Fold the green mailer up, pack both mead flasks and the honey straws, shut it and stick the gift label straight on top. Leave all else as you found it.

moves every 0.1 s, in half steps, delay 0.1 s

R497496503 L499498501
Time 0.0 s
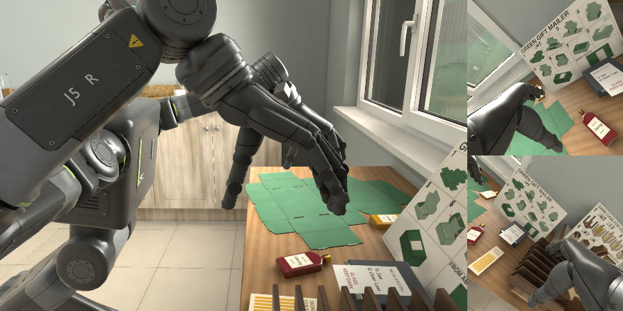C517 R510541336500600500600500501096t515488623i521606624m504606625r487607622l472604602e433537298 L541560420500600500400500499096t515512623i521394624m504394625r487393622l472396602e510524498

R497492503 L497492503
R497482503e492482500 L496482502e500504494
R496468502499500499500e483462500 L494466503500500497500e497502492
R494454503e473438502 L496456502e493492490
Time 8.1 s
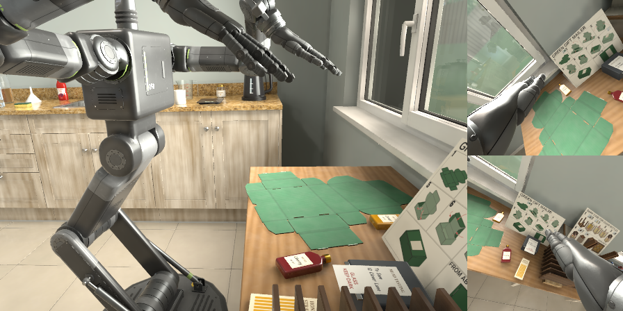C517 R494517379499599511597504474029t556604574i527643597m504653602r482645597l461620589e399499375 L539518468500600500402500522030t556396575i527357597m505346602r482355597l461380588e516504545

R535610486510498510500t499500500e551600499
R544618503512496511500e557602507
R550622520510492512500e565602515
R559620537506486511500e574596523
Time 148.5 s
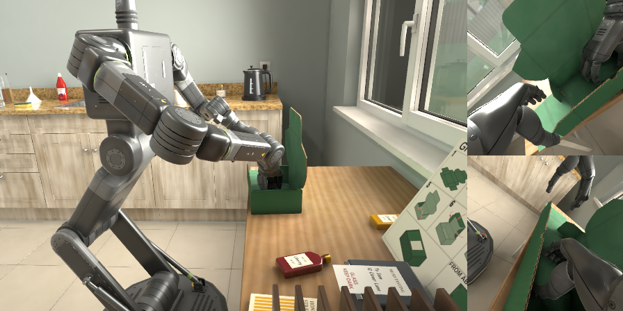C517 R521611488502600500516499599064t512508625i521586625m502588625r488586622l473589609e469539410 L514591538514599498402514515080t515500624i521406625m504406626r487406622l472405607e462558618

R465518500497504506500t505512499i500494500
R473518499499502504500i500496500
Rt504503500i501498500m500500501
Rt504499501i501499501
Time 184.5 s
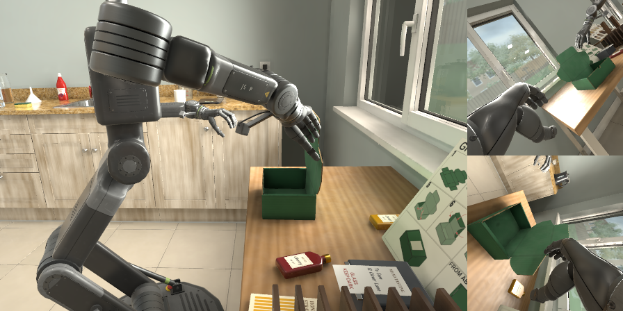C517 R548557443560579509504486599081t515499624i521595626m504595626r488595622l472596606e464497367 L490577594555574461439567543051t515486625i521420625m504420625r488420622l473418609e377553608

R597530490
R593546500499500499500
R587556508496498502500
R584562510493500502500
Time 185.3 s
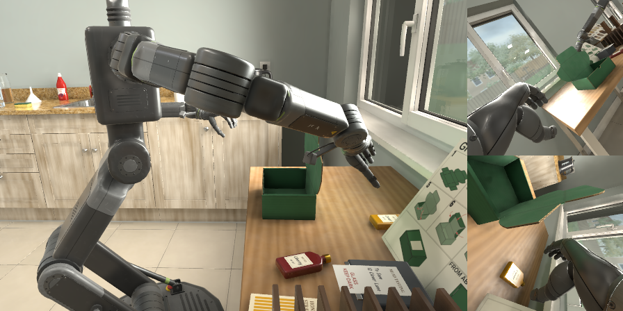C517 R587580444559580506503490599081t515499624i521595626m504595626r488595622l472596606e496514385 L490578594555574462439567543051t515486625i521420625m504420625r488420622l473418609e377553608

R577566515492498500500
R573568514492500500500
R557568510492500500500e547546578
R533568506e529542563
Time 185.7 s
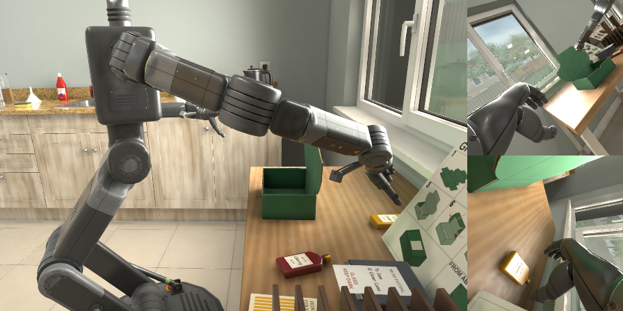C517 R600592447558581502502495600081t515499624i521595626m504595626r488595622l472596606e505523398 L490578594555574461439567543051t515486625i521420625m504420625r488420622l473418609e377553608

R511552503e512534539
R500528500
R499506499
hold
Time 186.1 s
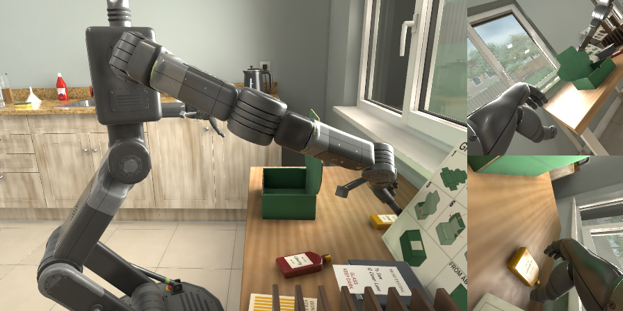C517 R603601447559581501502497600081t515499624i521595626m504595626r488595622l472596606e508530407 L490578594555574461439567543051t515486625i521420625m504420625r488420622l473418609e377553608

hold
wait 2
R500496500
hold
hold
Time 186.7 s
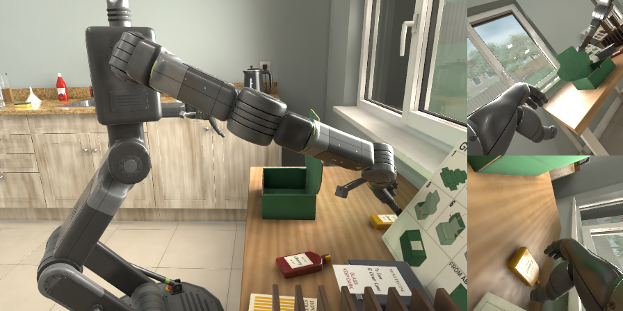C517 R603601447559581501502497600081t515499624i521595626m504595626r488595622l472596606e508530407 L490578594555574461439567543051t515486625i521420625m504420625r488420622l473418609e377553608

hold
R504514498t500505500i500497500m500495500r500496500l500498501
R508530497l500494503
R506536500t500505500i500497500r500496500l500498501
R503530500t500504500i500497500m500496500r500496500l500497501
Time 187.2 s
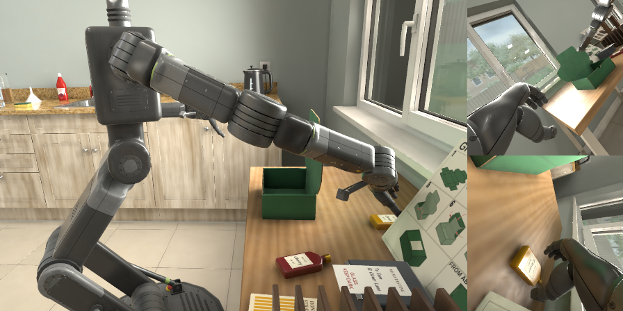C517 R604604447559581501502497600075t515502624i521592626m504591626r488592622l472594607e509532410 L490578594555574461439567543051t515486625i521420625m504420625r488420622l473418609e377553608

R500526500i500497500l500498501
R500522500i500497500
R497514500t500506500
Rt500501500
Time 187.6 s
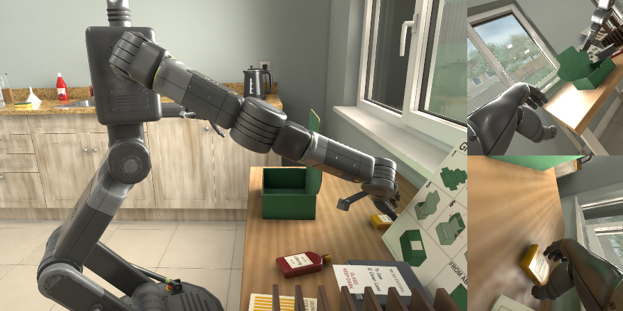C517 R604611447559581501502497600068t515506624i521589626m504588626r488589622l472591609e510537416 L490578594555574461439567543051t515486625i521420625m504420625r488420622l473418609e377553608

Ri500499500
R500498500
hold
Rt500499500
Rt500506500i500496500m500494500r500495500l501495500
Rt500511500i500490500m500489500r500489500l501489500
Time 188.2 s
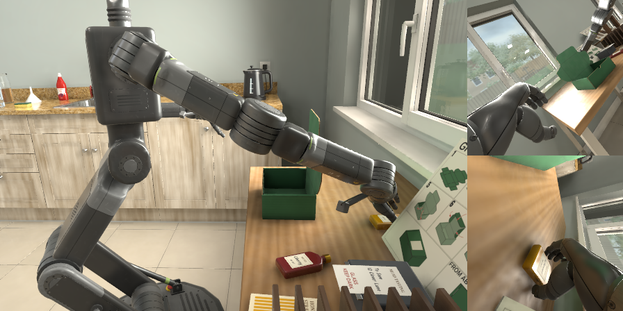C517 R604611447559581501502497600066t515507624i521588626m504588626r488589622l472590609e510537416 L490578594555574461439567543051t515486625i521420625m504420625r488420622l473418609e377553608

Rt500510500i500489500r500489500l500490500
Rt500499500i500496500r500495500l499496500
Rt500502500m500498499r500496500l500497500
Rt501511499i500496499m500497499l500498500
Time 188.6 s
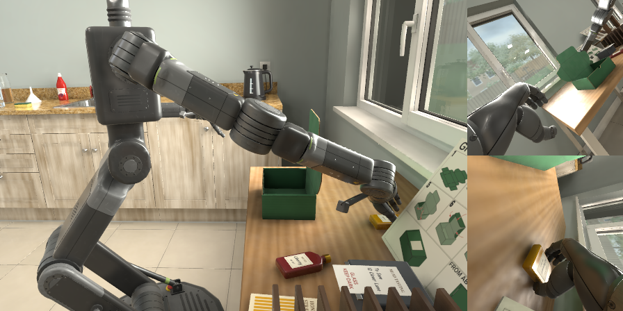C517 R604611447559581501502497600054t515511625i521580626m504580626r488578622l472579609e510537416 L490578595555574461439567543051t515486625i521420625m504420625r488420622l473418609e377553608

Rt501521497i500493499m500496499
Rt501522497i500491499m500495499
Rt501521497i500488499m500492499r500498500l500498500
Rm500491498r500497500
R500492500i500487498l500498500
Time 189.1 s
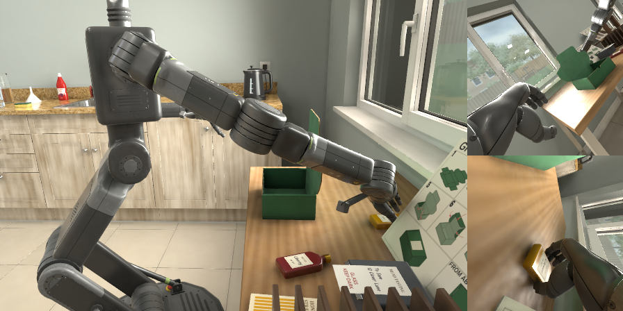C517 R604611447559581501502497600051t515514624i521580626m504581626r488575622l472577609e510537416 L490578594555574461439567543051t515486625i521420625m504420625r488420622l473418609e377553608

R500482500
R500464500
R499444499
R499430499
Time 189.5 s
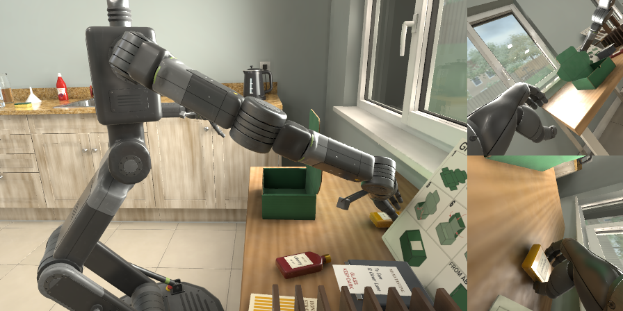C517 R604608447559581501502497600051t515514625i521579625m504580625r488573622l472575609e509535413 L490578594555574461439567543051t515486625i521420625m504420625r488420622l473418609e377553608

R499424499
R497440500
R499468501
R499490501
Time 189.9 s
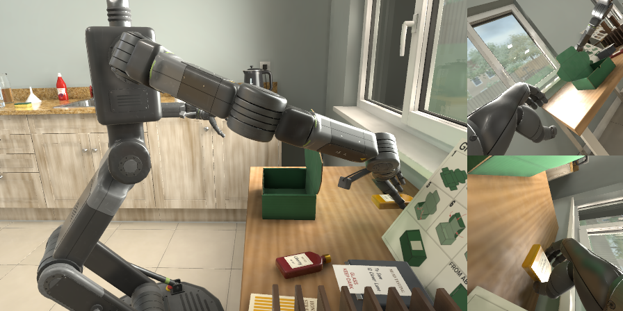C517 R604594447559581501502497600051t515514625i521579625m504580625r488573622l472575609e508527405 L490578594555574461439567543051t515486625i521420625m504420625r488420622l473418609e377553608

hold
hold
R463486493503506500500
R425474486507512501500
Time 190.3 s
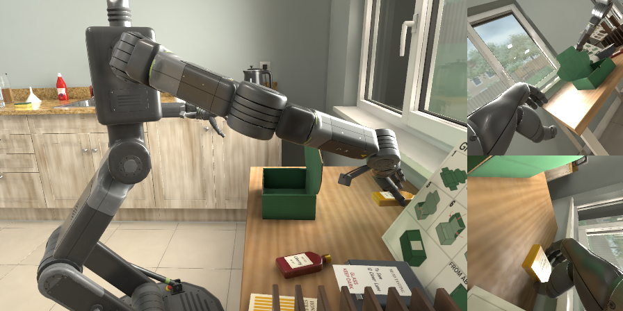C517 R602593447559581501504497600051t515514625i521579625m504580625r488573622l472575609e507525401 L490578595554574461439567543051t515486625i521420625m504420625r488420622l473418609e377553608

R399468473510518501500
R396468467511522503500e425442410
R400474455510526504500e427436423
R407478445509528505500
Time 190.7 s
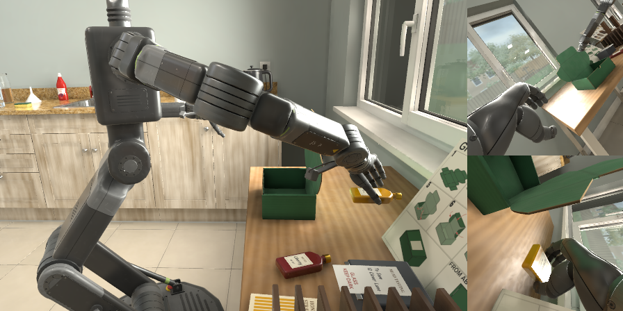C517 R581587439557582497519490598051t515514625i521579625m504580625r488573622l472575609e492514382 L490578594555574461439567543051t515486625i521420625m504420625r488420622l473418609e377553608

R426484450506526506500
R454490470503518506500
R468494484502512504500
R474496487500510503500
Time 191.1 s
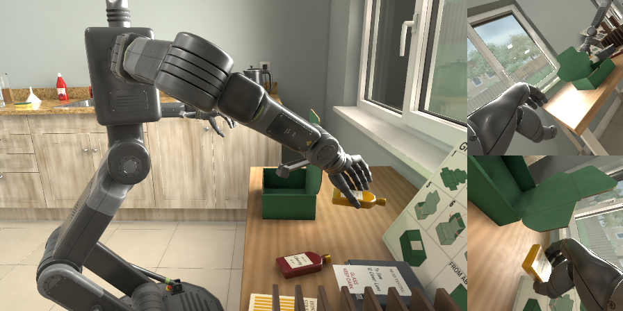C517 R570585431554584492532488594051t515514625i521579625m504580625r488573622l472575609e484507375 L490577594555574461439567543051t515486625i521420625m504420625r488420622l473418609e377553608

R473496485500512503500
R473494485500512503500
R473494485501512501500
R469496487500514500500
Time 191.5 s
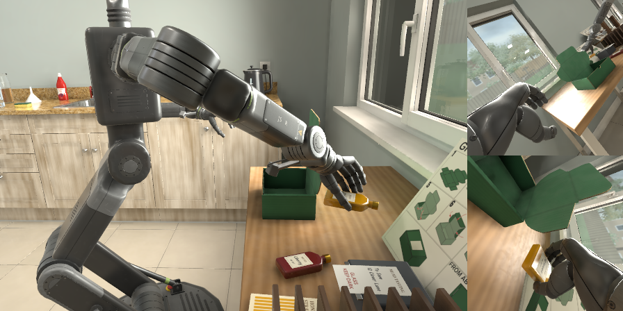C517 R564584427552585488541488591051t515514625i521579625m504580625r488573622l472575609e477505372 L490578594555574461439567543051t515486625i521420625m504420625r488420622l473418609e377553608

R464496488499516501500
R463494490499518501500
R463492490497518500500t500521497
R460494493497518500500
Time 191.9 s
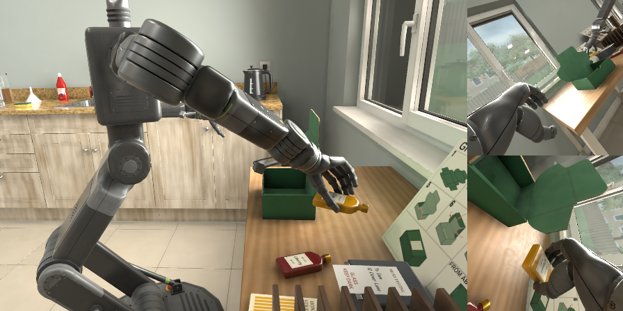C517 R557584424550585482550489586051t515514625i521579625m504580625r488573622l472575609e473503370 L490578594555574461439567543051t515486625i521420625m504420625r488420622l473418609e377553608

R445494503497526500500
R434494517497534500500
R432494543496538502500
R439496564496540502500
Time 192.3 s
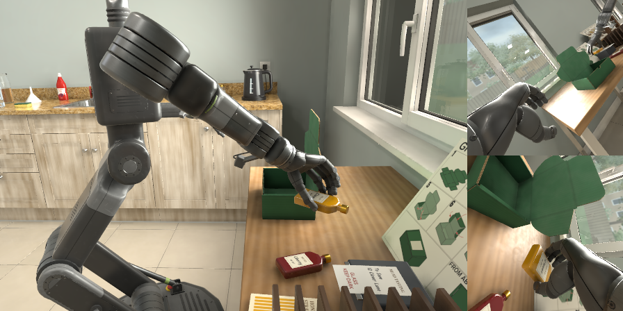C517 R543583426544584469569491572051t515514625i521579625m504580625r488573622l472575609e469502368 L490577594555574461439567543051t515486625i521420625m504420625r488420622l473418609e377553608

R453498585494540500500
R463500600493540502500
R476500612494540503500
R485502615494540503500
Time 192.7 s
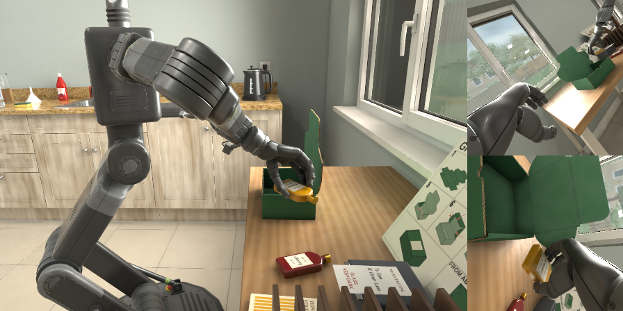C517 R534582442535583457584492553051t515514625i521579625m504580625r488573622l472575609e483510376 L490578594555574462439567543051t515486625i521420625m504420625r488420622l473418609e377553608

R496502620493540504500e630578648
R505502620493538504500e609564658
R512500621494538503500e585556663
R513504620496538504500e570530665
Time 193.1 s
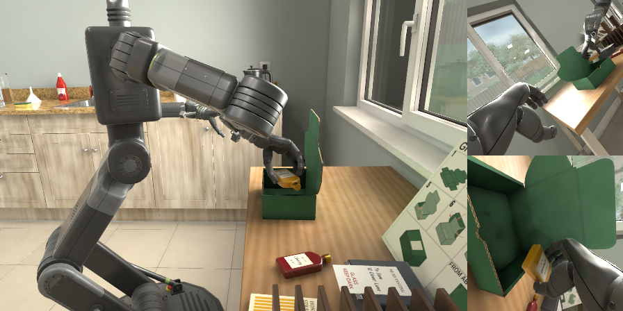C517 R533583465519582446596495528051t515514625i521579625m504580625r488573622l472575609e508525404 L490578594555574461439567543051t515486625i521420625m504420625r488420622l473418609e377553608

R514508616497536503500e563486667
R517514604497532500500e550460657
R515540566497522500500e526470612
R512566528e507492565
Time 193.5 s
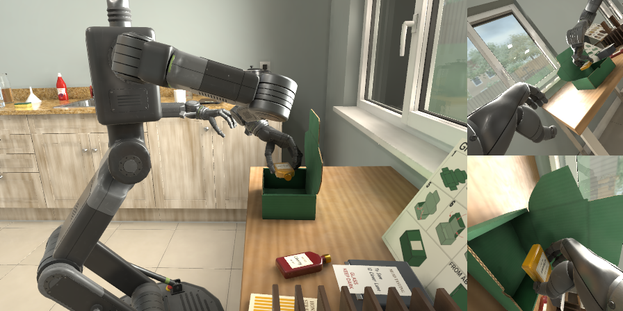C517 R535586488504581441600497503051t515514625i521579625m504580625r488573622l472575609e520525437 L490578595555574461439567543051t515486625i521420625m504420625r488420622l473418609e377553608

R511580503e497516533
R511580497503500500500e491530519
R507568496
R504552498
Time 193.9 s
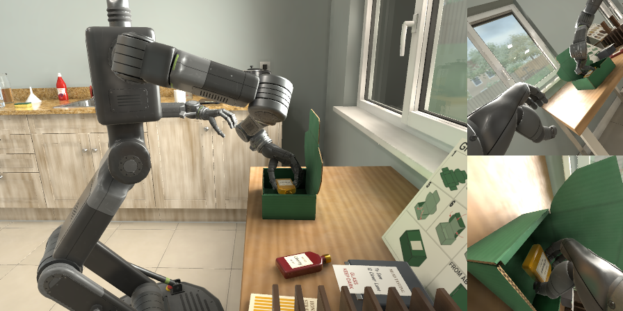C517 R538604489502581441600498501051t515514625i521579625m504580625r488573622l472575609e519529448 L490578595555574461439567543051t515486625i521420625m504420625r488420622l473418609e377553608

R501534499
R500524500
hold
R500502497
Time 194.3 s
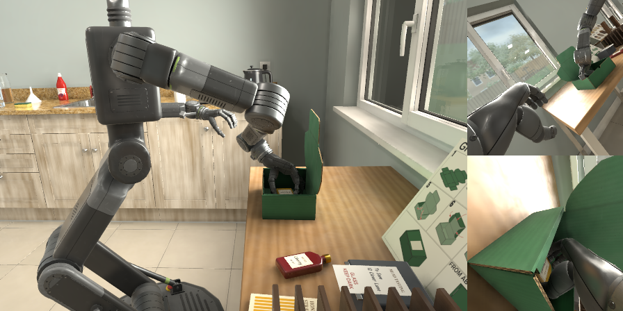C517 R538610490502581441600497501051t515514625i521579625m504580625r488573622l472575609e518532449 L490578595555574461439567543051t515486625i521420625m504420625r488420622l473418609e377553608

hold
hold
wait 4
R500500497
hold
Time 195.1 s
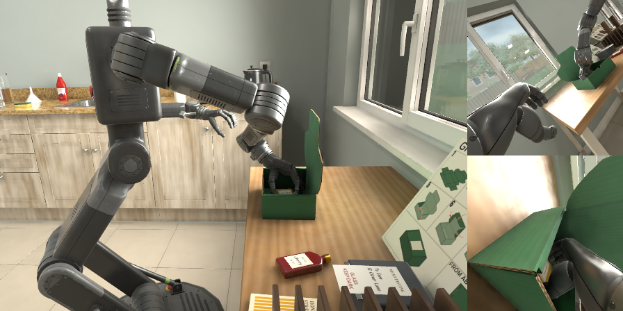C517 R538610489503581441600497501051t515514625i521579625m504580625r488573622l472575609e518532449 L490578595555574461439567543051t515486625i521420625m504420625r488420622l473418609e377553608

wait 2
R499498499t500511499i499494500m500496500
Rt501500500i500499500m500499500
Rt500499500i500501500m500501500r500501500l500501500
R499496499t500498500i500501500m500502500r500502500l500502500
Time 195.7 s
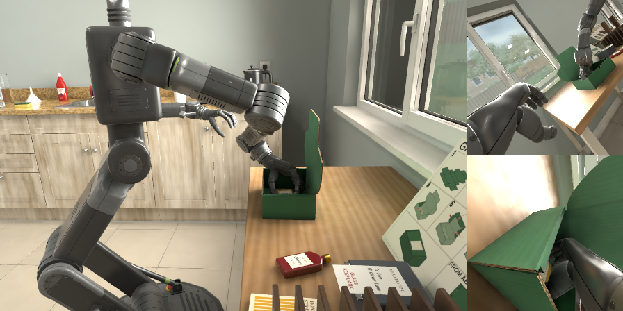C517 R538610489503581441600497501053t516512625i521580626m504580626r488573622l472575609e518532448 L490578595555574461439567543051t515486625i521420625m504420625r488420622l473418609e377553608

R500492497t499499500i500502500m500503500r500503500l500503500
R501484499t499498500i500503500m500503500r500504500l500504500
R497454500t500492500i500508500m500508500r500513500l500512500
R492424500t500488500i500513500m500512500r500517500l501514499e515458490
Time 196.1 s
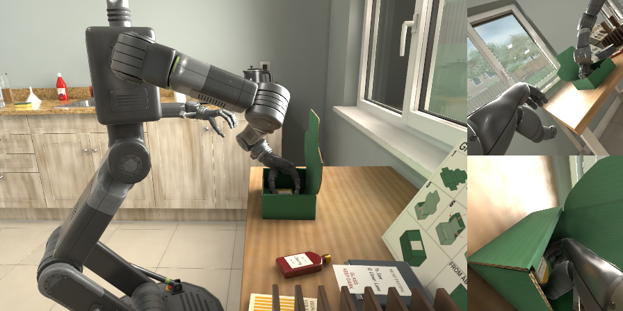C517 R538608489503581441600497501058t515510625i521583626m504584626r488577622l472579609e518531448 L490578595555574461439567543051t515486625i521420625m504420625r488420622l473418609e377553608

R490406496500498500500r500517500l501512498e518444484
R488408492500494503500l500508497e521426481
R487426476502482507500e516428463
R486450462505470510500
